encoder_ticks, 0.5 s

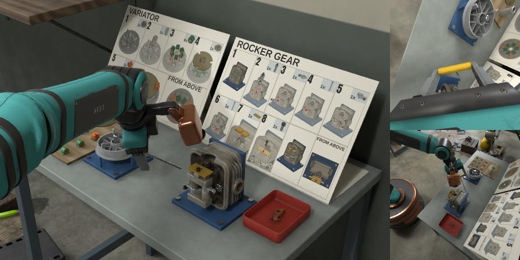R joints -26 4 102 0 47 75, 716 321 121, 40 20 -89, 66 61 44, 75. Camera -2 -428 756, 67 56 -49, 64 -77 0
1752,2093,3208,2050,2584,2904,75

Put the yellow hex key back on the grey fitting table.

1674,2130,3288,1554,2496,2933,65
